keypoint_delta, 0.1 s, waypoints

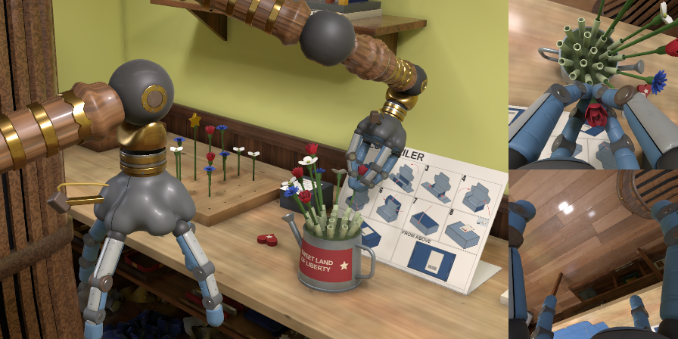R -138 489 856, 0 100 0, 49 0 87, 195, tips 0 -110 179, 109 0 179, 0 109 179, -109 0 179. L 261 596 1581, -44 83 -35, -85 -51 -14, 0, tips 0 9 179, 11 0 179, 1 -11 179, -9 0 178. Camera 816, 1 34 94, 100 -2 0

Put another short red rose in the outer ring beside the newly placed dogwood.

R500500500 L499503498502502502494497501t499493497i493499496m499510495r509500495
